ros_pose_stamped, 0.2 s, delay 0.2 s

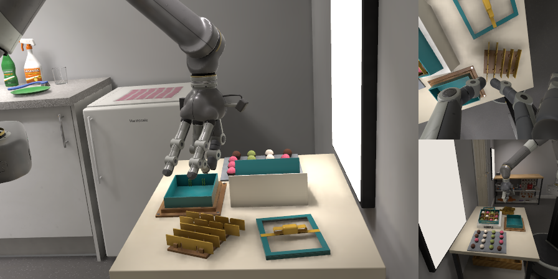R 543 -162 163, -6 -5 -100, -78 -62 7, 8, tips 0 -17 176, 30 125 157, 0 14 178, -30 125 157. Base. Camera 167 -1112 515, 36 89 -28, 91 -40 -9
pose: {position: {x: 0.5426, y: -0.1619, z: 0.1631}, orientation: {x: 0.900, y: -0.434, z: -0.016, w: 0.033}}
gripper: {position: 0.0079}
thumb: {thumb_x: 0.0000, thumb_y: -0.0169, thumb_z: 0.1759}
index: {index_x: 0.0303, index_y: 0.1248, index_z: 0.1569}
middle: {middle_x: 0.0000, middle_y: 0.0143, middle_z: 0.1781}
ring: {ring_x: -0.0303, ring_y: 0.1248, ring_z: 0.1569}
base: {forward: 0.0000, left: 0.0000, turn_left: 0.000}

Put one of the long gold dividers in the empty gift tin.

pose: {position: {x: 0.5427, y: -0.1618, z: 0.1438}, orientation: {x: 0.900, y: -0.433, z: -0.016, w: 0.033}}
thumb: {thumb_x: 0.0000, thumb_y: -0.0164, thumb_z: 0.1755}
index: {index_x: 0.0303, index_y: 0.1246, index_z: 0.1572}
middle: {middle_x: 0.0000, middle_y: 0.0149, middle_z: 0.1784}
ring: {ring_x: -0.0303, ring_y: 0.1246, ring_z: 0.1572}
base: {forward: 0.0001, left: 0.0000, turn_left: 0.000}
